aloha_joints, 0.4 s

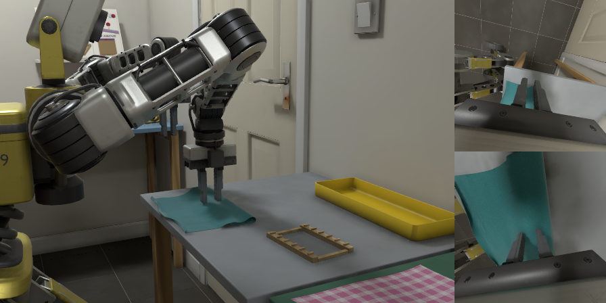R joints 120 4 -118 102 -63 61 -8, 359 29 28, 0 0 -100, 100 3 0, 24. L joints 116 65 -90 125 113 -102 -25, 325 242 151, 0 0 -100, 100 3 0, 14. Torso joints 235. Base. Camera -8 -978 347, 37 91 -20, 93 -38 -1
[2.017, 1.131, -1.572, 2.185, 1.964, -1.784, -0.443, 0.13, 2.087, 0.067, -2.067, 1.787, -1.100, 1.065, -0.136, 0.22, 0.235, 0.000, 0.000, 0.000]

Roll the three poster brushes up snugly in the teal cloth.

[2.019, 1.130, -1.571, 2.183, 1.967, -1.787, -0.444, 0.13, 2.010, 0.051, -2.074, 1.552, -1.076, 1.147, -0.321, 0.22, 0.234, 0.000, 0.000, 0.000]
